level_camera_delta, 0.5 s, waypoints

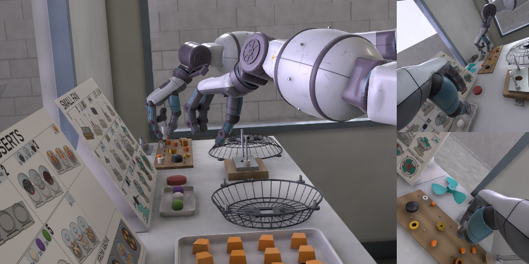R -121 320 1601, 0 100 0, -96 0 -28, 2, tips 22 42 153, 24 73 155, 9 55 82. L 15 239 1166, -24 94 25, 66 35 -67, 40, tips 22 -28 153, 30 -88 154, 6 -88 154. Base. Camera 386, -1 20 98, 100 5 0

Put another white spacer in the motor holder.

R550470450500500500498t500504499i501496499m500500500 L500500499500500500499t500500500i500501500m500501500 B501500500
